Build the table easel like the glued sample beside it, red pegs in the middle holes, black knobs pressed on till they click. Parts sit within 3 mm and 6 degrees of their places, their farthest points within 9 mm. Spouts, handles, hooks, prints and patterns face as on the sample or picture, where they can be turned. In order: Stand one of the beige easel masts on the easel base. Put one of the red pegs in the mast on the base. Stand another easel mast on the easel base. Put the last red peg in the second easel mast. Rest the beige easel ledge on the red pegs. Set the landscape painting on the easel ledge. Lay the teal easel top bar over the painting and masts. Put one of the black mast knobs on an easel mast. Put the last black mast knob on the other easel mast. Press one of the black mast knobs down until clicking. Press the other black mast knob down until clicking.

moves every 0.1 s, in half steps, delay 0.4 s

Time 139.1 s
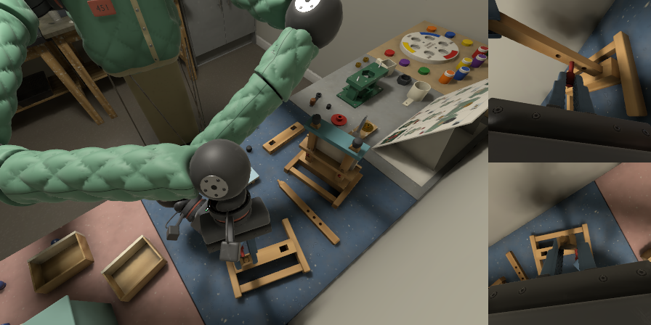C557 R489619273513590459405500470021e358581315 L485644286577533445463593504013e527559385

L504498488
L504498488
L504498488
L504498488
L504498488
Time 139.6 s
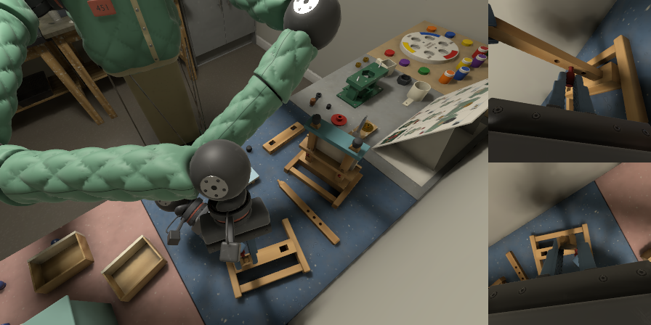C557 R489619273513590459405500470021e358581315 L486644284577533445463593504013e526559384

L504498488
hold
L503498492
hold
hold
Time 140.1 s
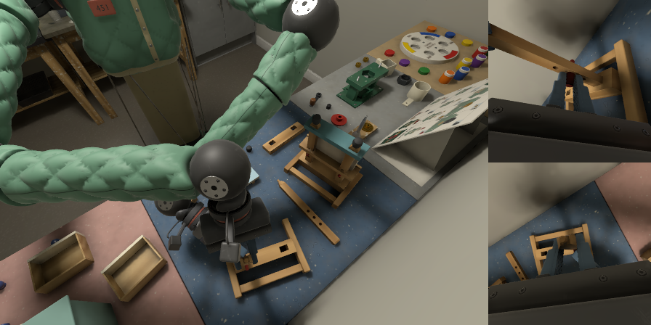C557 R489619272513590459405500470021e358581315 L487645281577533445463593504013e525560383

R498502503 L501496498
R498496503502500501521 L499494502498502499521
hold
hold
R498494503
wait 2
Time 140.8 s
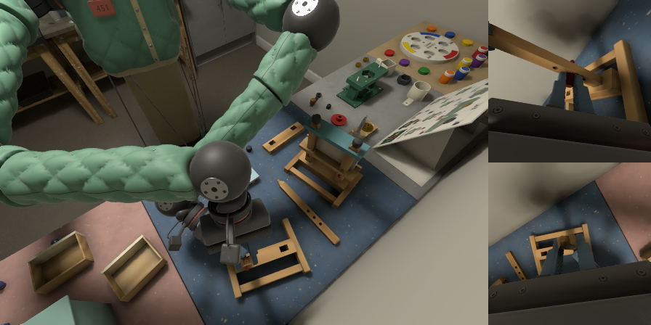C557 R489619272513591459405500470024e358581315 L487645281577533445463593504013e525560384

hold
hold
L498498503
L493494507
L485490511
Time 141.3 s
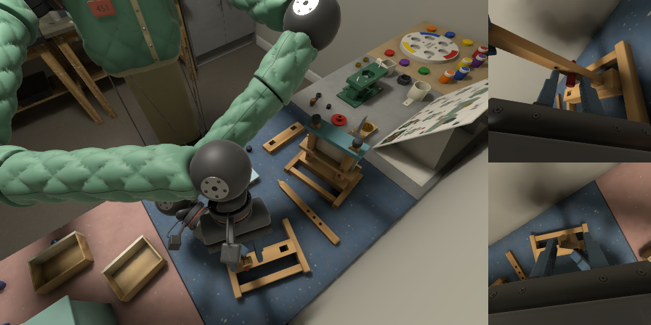C557 R489618272513591460405500470042e358580315 L487644281576533444463593504034e525559384

L474488521502500501500
L468486529504502501500
L473488532509504501500
L482494534516508501500
L495500533522512503500
L504502529527514504500e519482515
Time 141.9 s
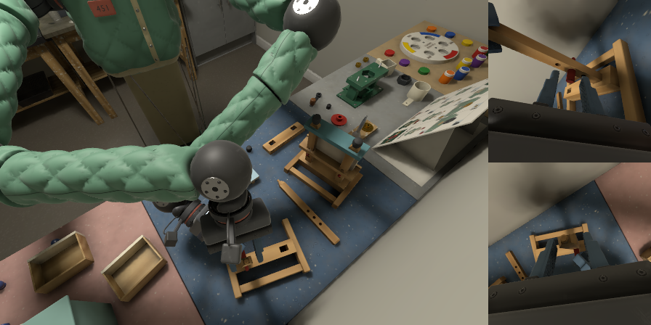C557 R489619272513591460405500470042e358580315 L484643284576533444463593504034e525559384

L508504530529516503500e521480519
Re512506504 L511506530529516503500e523484523
L511508527527516504500e524488521
L513502526525518503500
L514508529525520503500
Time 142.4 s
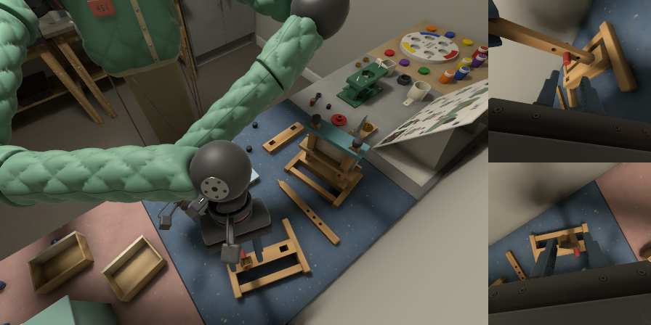C557 R489619272513591460405500470042e358580315 L480642292570544444462590523034e530553387

R496496502 L518506527527522504500
R497488505 L519504525528522502500
R494482508 L522506525526524501513
R490474515 L523504523524526500500
R482468522 L526506523523526499500
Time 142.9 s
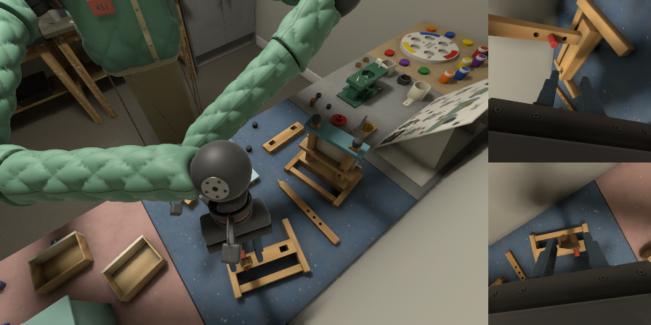C557 R489619272513591460405500470042e358580315 L484645300560560446467579551034e538546395

R471472531 L527504521523526499500
R458488537500498500500 L525504520521526498500
R442510545497496501500 L526506518518524498500e521506526
R433530551497492501500 L523504516517524497500e526522530
R434540554497488501500 L526504518517524497500e524522529
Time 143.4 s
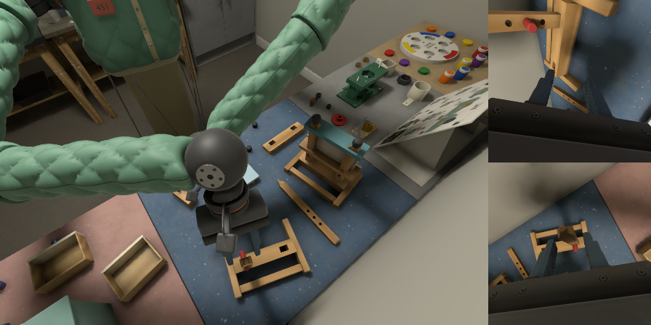C557 R487614276513591460405500470042e356578315 L491647306547573450482564575047e546540405

R439544557496484502496 L528504519516526494500e522520528
R445544562496482502500 L530506520515526493500e519512525
R447546566498482503500 L529508522515528493500e523518530
R447546570498480503500 L526506523513528492500e523526530
R448546571499478502500 L525506524513526492500e520518528
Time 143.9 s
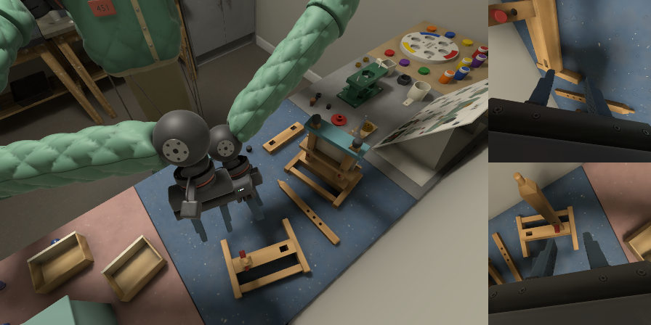C557 R473618288515590458407499464042e339582313 L499649311537580454503549587047e553539415

R447546570502478501500 L522506528511526491500e518522527
R445542569502480501500 L520506528510526490500e520528531
R443540572502478501500 L521506529511526488500e516518526
R441540571504476501500 L521506529511526488500
R441536569506476499500 L518506530509524487500e512508521
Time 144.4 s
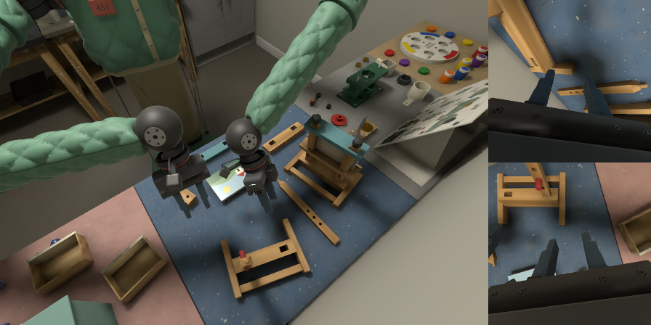C557 R459631306521589458415495447038e322590315 L507652317531584456529536589047e561542426

R440534566506478499500 L515506532507524486500e513528523
R443532562506480499500 L516506533507526486500e513522526
R449528553506482499500 L516506533507526486500e512522525
R463516536504486501500 L516504533506524485500e512522525
R478510521502492501500 L513506533507522483500e508520517
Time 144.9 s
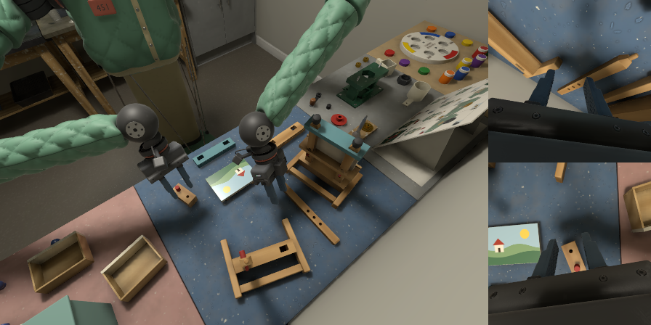C557 R444643325529589466428497430038e304595319 L513654324529585456553523581047e566545435

R490504510 L513504531506522485500
L511506527505520486500e506518516
L506500519504514488500e505522511
L503500514501508491500e502522504
Le499514497
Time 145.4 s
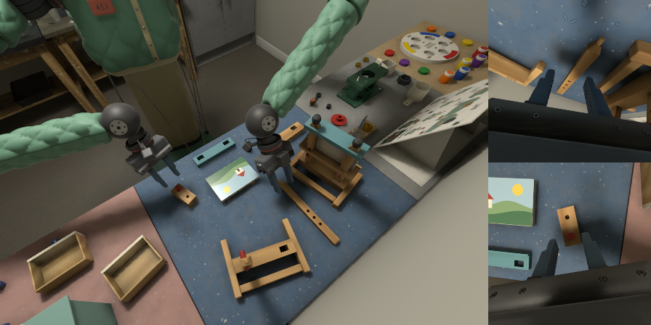C557 R432649337534590474439499421038e291598323 L518656333531583455574509567047e570550445

hold
hold
hold
R497502501501498498500 L500500500
R500508500 L501506498
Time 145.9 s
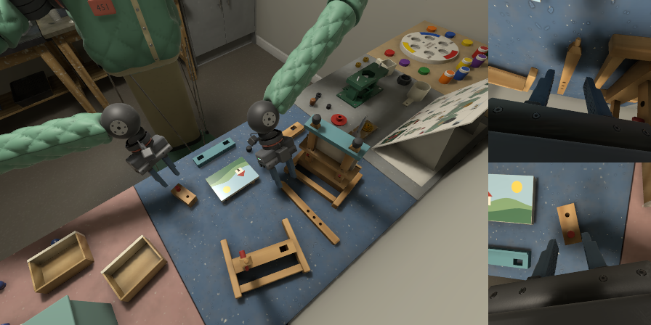C557 R432650338534590474439499421038e291598323 L520658338533582453581500558047e572554451

R500518500502500501500 L502516494
R501526498 L504524491
R503532495500498500500 L507530490503500499500
R505534496e506514502 L507530490
R502528497 L506526492500500500500
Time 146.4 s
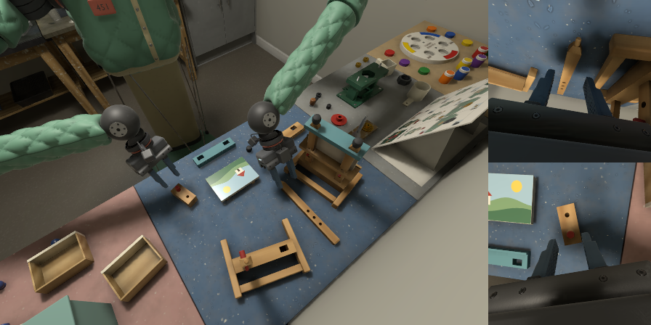C557 R432651337534590475440500420038e291599323 L520658337533582453581500558047e572554450

R501518498 L501516496
R500510500 L499506497
R499504502 L500502500
hold
hold
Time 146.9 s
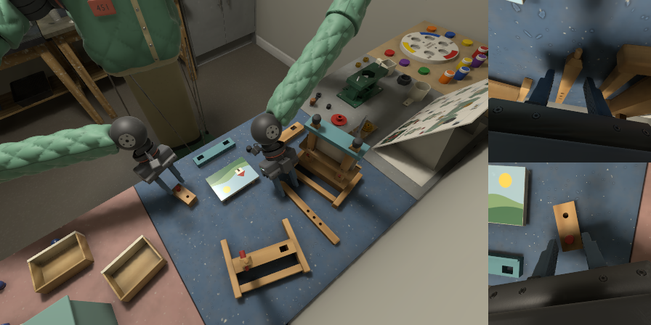C557 R433660336534591475441500420038e292602324 L523667334533582454581500558047e571558447

R497498501501500498462 L497496501500500500460
L497496501500500500460
R497498501500500500500 L497496501500500500460
L497496501500500500463
hold
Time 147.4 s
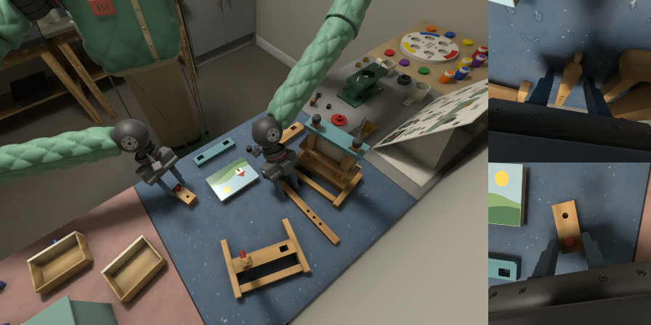C557 R434661336534591475441500420038e292603325 L523669334533582454581500558047e571559446

hold
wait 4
L498490503
L498482503
L497470501e498488492
L496462499499496502500e497482493
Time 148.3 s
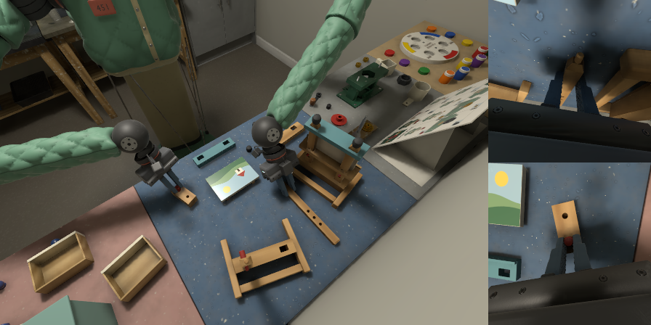C557 R434662336534591476441501420013e292603325 L523668334533582454581500558021e571559446

L489458498495492507500
L486458495495488511500
L483460493494480515500
L480466491492476519500
L476470489491474520500
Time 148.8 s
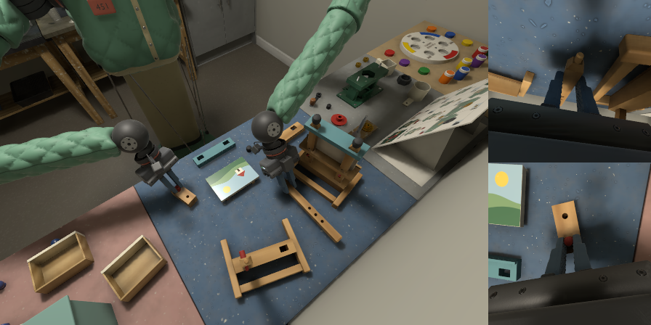C557 R434662336534591476441501420013e292603325 L522662334533583454580502560021e571556447

L478470490492474522500
L479470488492474522500
L479470488491472520500e494502484
L480468486492472519500
L483468486492474519500
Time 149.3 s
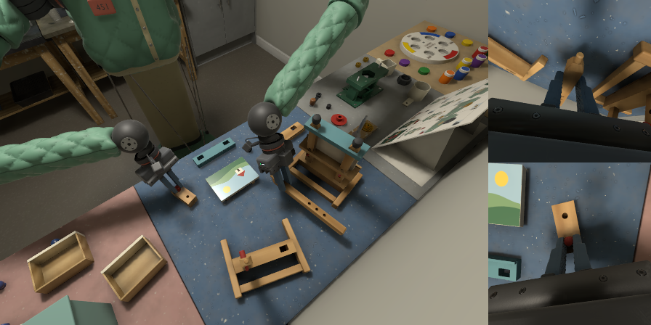C557 R434662336534591476441501420013e292603325 L518653331528585455564519574021e572555449

L483468486492474522500
L483468486492472522500
L485464483492470519500
L485466483492470519500
L485468483492472519500
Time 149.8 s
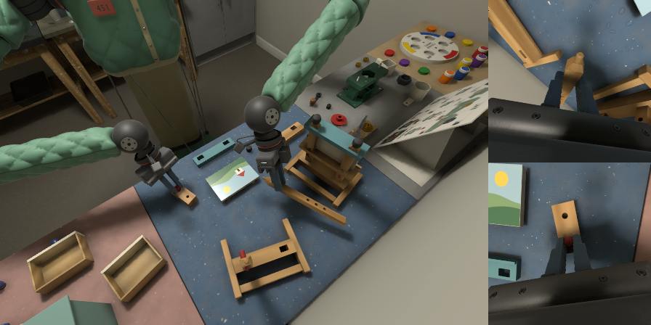C557 R434662336534591476441501420013e292603325 L513646327523586455538535586021e572556448

L487468484492472519500
L488468482491472516500e494502481
L489466480490472518500e494500481
L490464479492470519500
L492468480492470519500
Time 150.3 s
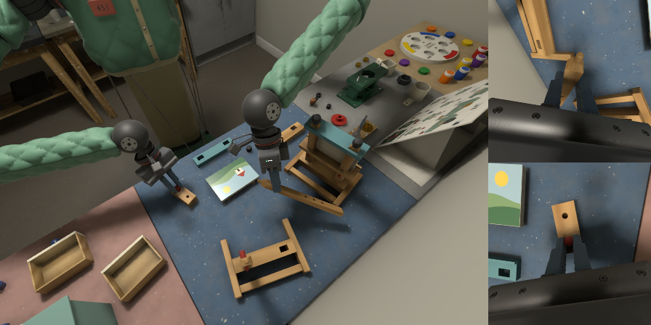C557 R434662336534591476441501420013e292603325 L510637322518587455505545589021e571557447

L492468480490470518500
L494468481491472516500
L496466478491472516500
L496468478490470518500
L497468476490470518500
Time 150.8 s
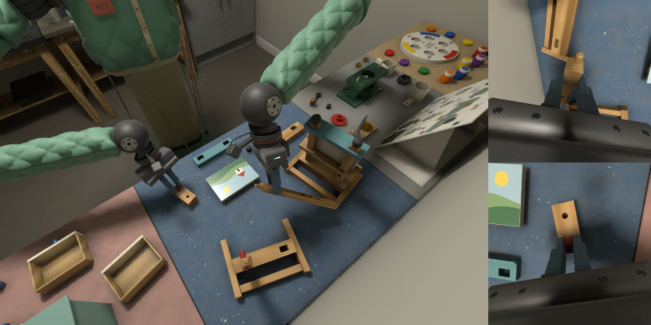C557 R434662336534591476441501420013e292603325 L508629316516587453472550582021e570557444

L497468476490472518500e491500477
L497468476490472518500
L499470477490472518500
L500470476489470516500
L501472474489470516500
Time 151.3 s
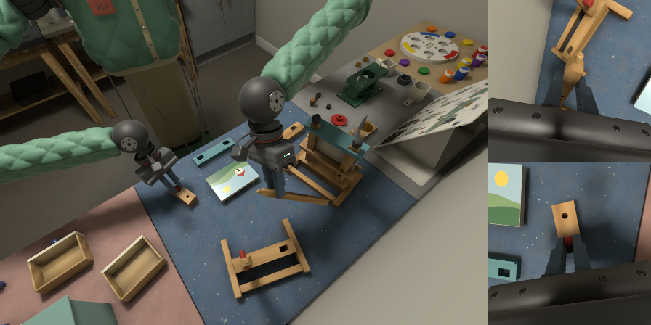C557 R434662336534591476441501420013e292603325 L507621310515585450442548566021e569558442

L502472472489470516500
L505470472489470516500
L504472473489472516500
L504476473489474516500
L506478473486472517500
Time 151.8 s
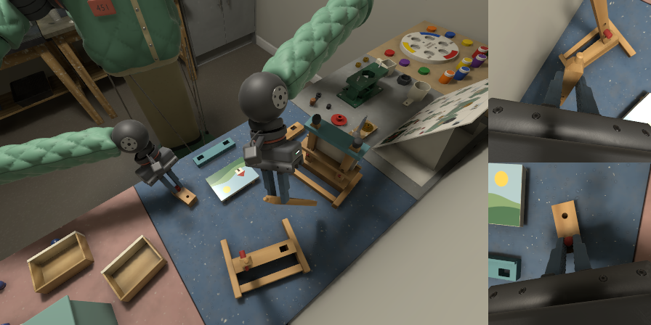C557 R434662336534591476441501420013e292603325 L508614302515583446419542541021e568559439

L508478471486472517500e490508479
L508480471487474515500
L506482473489476516500
L506486473489476516500
L510488471487476515500
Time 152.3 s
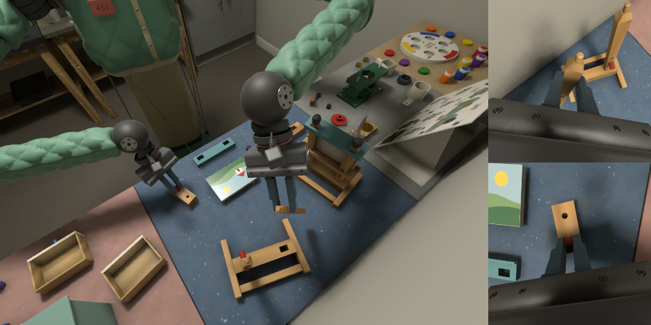C557 R434662336534591476441501420013e292603325 L510608294517579441405530513021e566561435

L510492471485476514500
L509496472485476514500
L510498475487478515500
L506498480489482512500
L504500488492488509500
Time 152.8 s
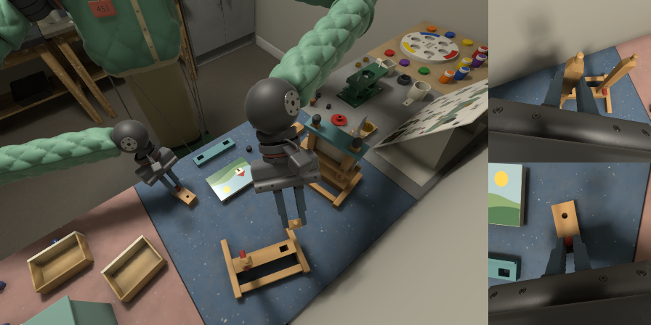C557 R434662336534591476441501420013e292604325 L513605286519575437402514488021e565564432

L503498492494492505500
hold
hold
hold
hold
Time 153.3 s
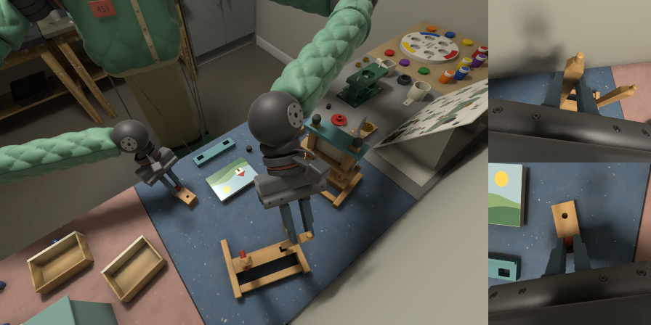C557 R434662336534591476441501420013e292604325 L515606280521571433404501470021e563569429

R499490502 L499500502
R499480502 L499504502
R499470502 L499508502499500502500
R502460501499498502500e507476490 L498512503
R508454498496492502500 L497516505
R516456494493488503500 L497516505
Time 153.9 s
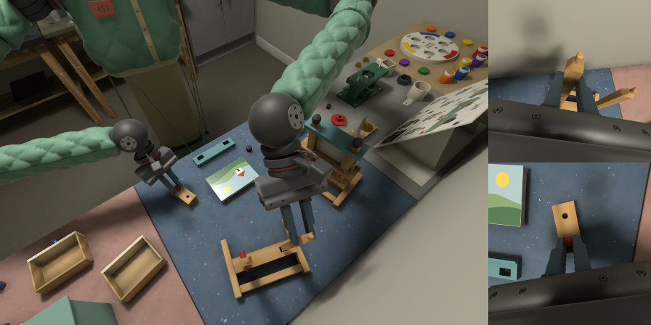C557 R434660336534591476441501420013e292603324 L516606280522570432405500470021e563569429

R524466490491482506500 L498518506
R532472485487476508500 L498518506
R537480484484474509500 L497518505
R539486486484472509500 L497528505502500501500
R539488486484472509500 L497538505
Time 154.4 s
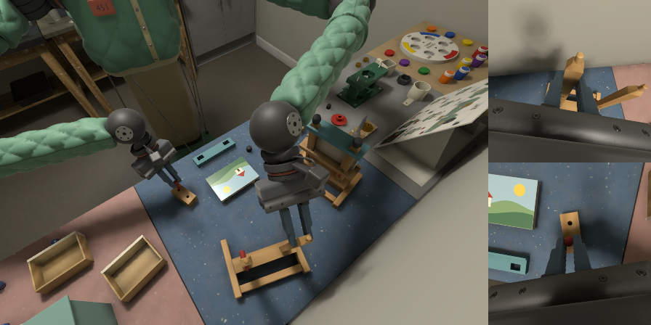C557 R436650335534590475446497416013e294597322 L515611280521570432405499470021e563571430

R537490484484474509500e546476486 L497538505e492514490
R539492486484474509500e549472485 L497534505
R542494485484472509500e550478488 L495530507
R541496487482472509500 L495526507
R541496487482474509500 L497520505
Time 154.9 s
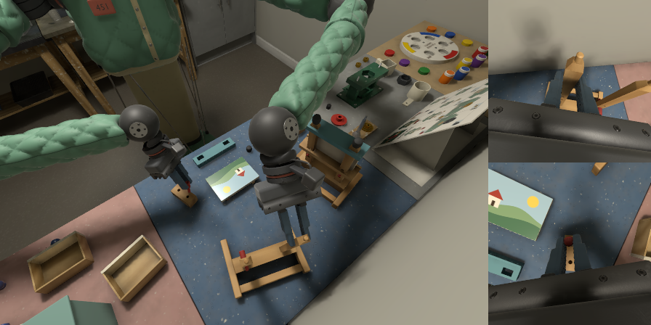C557 R447646330533590470471480407013e306591317 L515615281522569431405500470021e563574430

R540498488483474510500
R538500487484474509500
R539500486482474509500 L496516502
R541502487482474509500
R542504485480474511500
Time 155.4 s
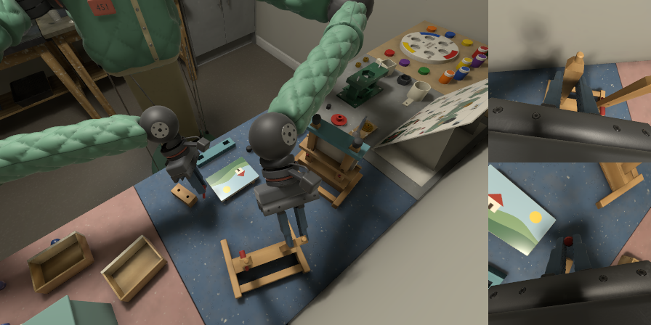C557 R459646326533587465498463407013e319584314 L515619282522569431405499470021e563575431

R542504485479472510500
R542504485479474510500
R541506487479474512500e556478500
R539504486480476511500
R537502484480476511500
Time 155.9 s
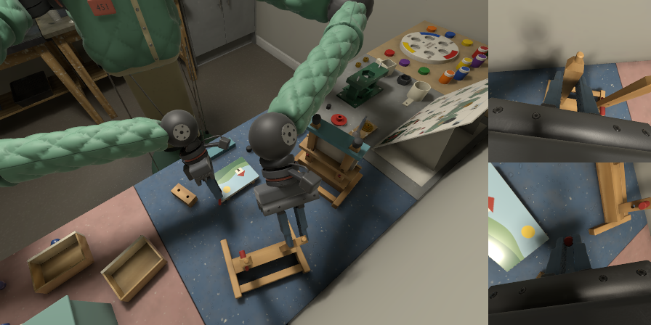C557 R471648322535584458525449418013e331579313 L515619282522569431405499470021e563575431

R536504486478476511500
R539502483478478511500
R540504484478478511500
R540500481477476513500
R538500480477478513500
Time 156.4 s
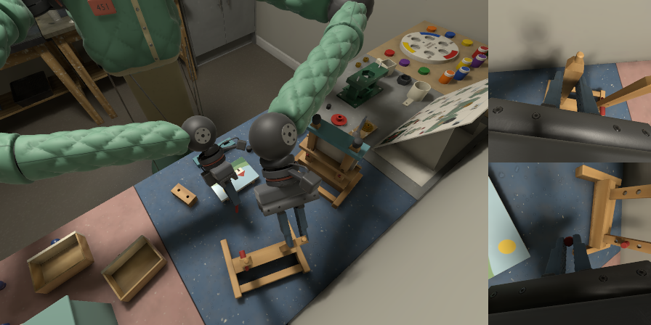C557 R482650317537579451549439438013e344573312 L515619282522569431405499470021e563575431

R537498482478480511500
R535496478477480513500
R534490475474480513500
R535486473473480515500e554476513
R534486472473480515500e551472513
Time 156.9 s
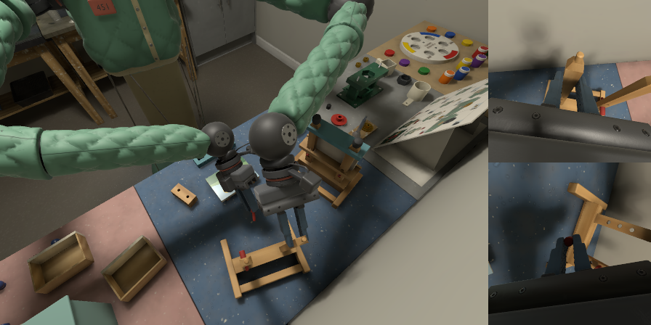C557 R494651312539572442567435465013e357568314 L515619282522569431405499470021e563575431

R532478471473480515500
R525478474474482513500
R521474473475484515500
R515478479479488512500
R510482485485492507500
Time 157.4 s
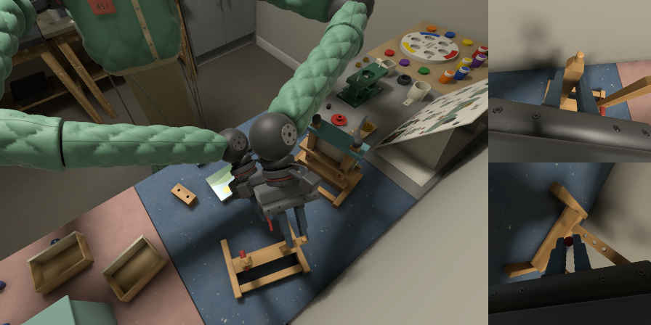C557 R504649304542562433580440495013e369560316 L515619282522569431405499470021e563575431

R504488491492494504500
R501492496496498502500
R498496499497500501500
hold
hold
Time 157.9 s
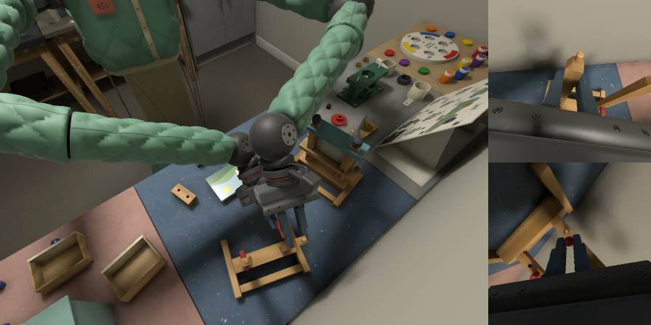C557 R509644298544553428585450516013e376553319 L515619282522569431405499470021e563575431

hold
R499496497
R502496494498500499500
R501498491
R501500491
R501500491
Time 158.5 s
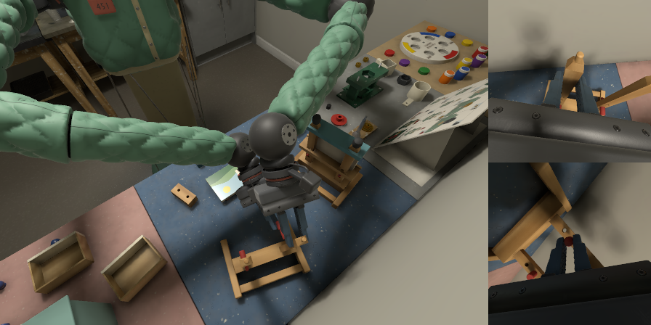C557 R510644298544552427586451517013e377552319 L515619282522569431405500470021e563575431

R501498491
R498498492
R498498492
R501500488
R504500488
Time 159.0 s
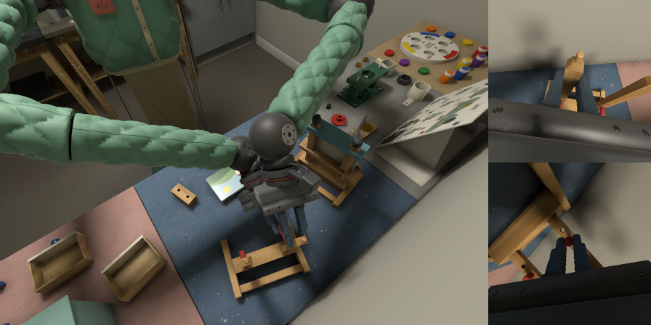C557 R511644295544551427585451517013e377553319 L515619282522569431405500470021e563575431

R502500487
R502500487
R502500487
R502500487
R503500485
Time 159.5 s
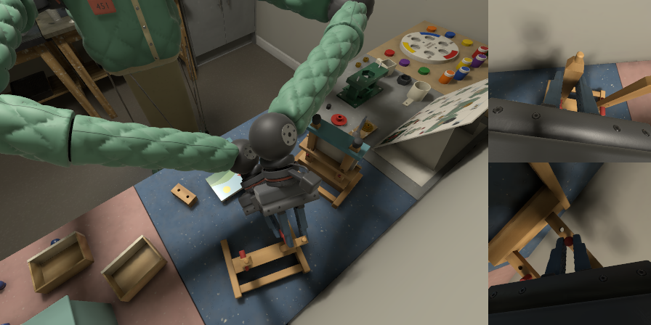C557 R511644293544552427586451517013e377553319 L515619282522569431405500470021e563575431

R503500485
R503500485
R502500487
R501500491
hold
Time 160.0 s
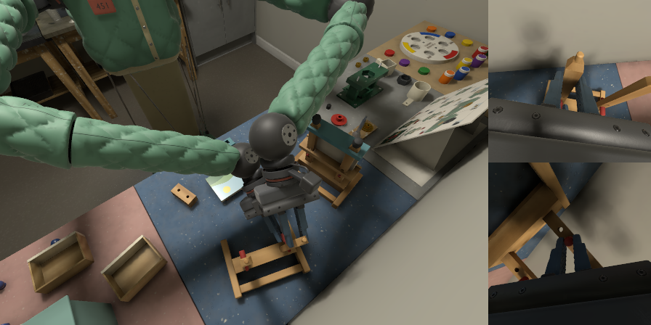C557 R512645290544552427586451517013e378554319 L515619282522569431405500470021e563575431

hold
R498498499498500499500 L496504502502498501500
R496498502498502499521 L496496502502498501521
R497496505498502499500 L496494502
R497496505 L498492503500498500500
hold
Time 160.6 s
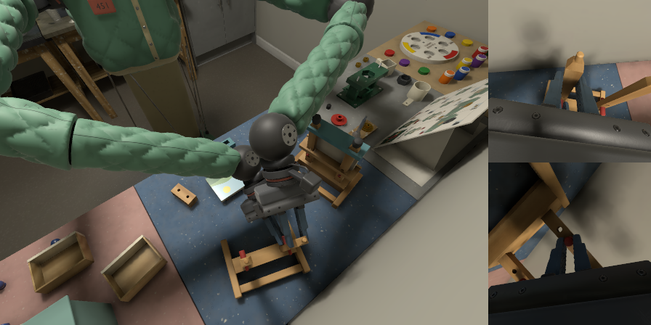C557 R513645289544552427585451517013e378554319 L515619282522569431405499470021e563575431

L495494504
R496496502
L496498502
R494496505 L495492507
R491490513 L493486514
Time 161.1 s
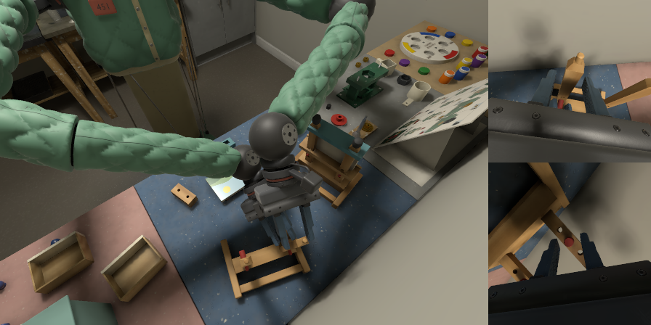C557 R513645289544551426585451517034e378554319 L515618282522569431405499469042e563575431

R483482525 L490474525500498500500
R476478535504500501500e496486499 L488466535502496501500
R470480537510502500500e489488498 L486458549504492505500e508488513
R467484533516504501500 L488456560503486509500e509486516
R465494529523506501500 L490458564505482513500e509488518
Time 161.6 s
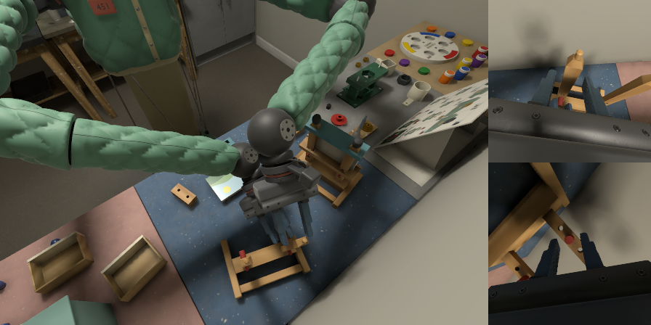C557 R511644291544551426585451517034e377554319 L515617284522569432405499468042e564574432

R466506528532506500500 L491470566507478515500e509492518
R464506524533508498500 L493472570508474517500
R463506526532508500500 L494476576508472517500
R465506527532508500500 L499480579508472517500
R464508528530510499500 L499484582508472517500
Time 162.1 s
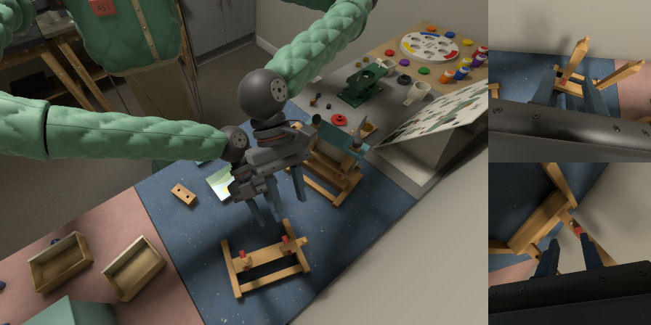C557 R503641300541562433586449507034e371548317 L512606299525574437410493457042e567570438

R458508529531512497500 L501490580505474518500
R455506530531514497500 L499496575503476517500e512504540
R451502529529514496500 L502500579505474518500e511502541
R450496526528514495500 L505506581506474516526e513502548
R448494523523514494500 L505512584505474518500
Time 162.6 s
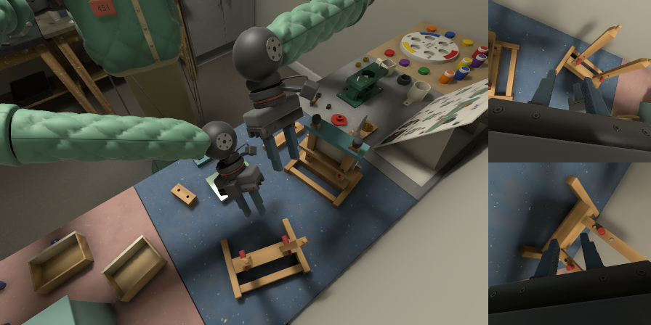C557 R494643307537579451585450484034e360549314 L512601320527581448426483435042e571568448

R453488519518512495500 L506512579505474518500
R465490512512508496500 L507514575503474517500
R475492507508504498500 L508518573503474517500
R489494502503502499500 L511522573502476518500
L511524576502476518500
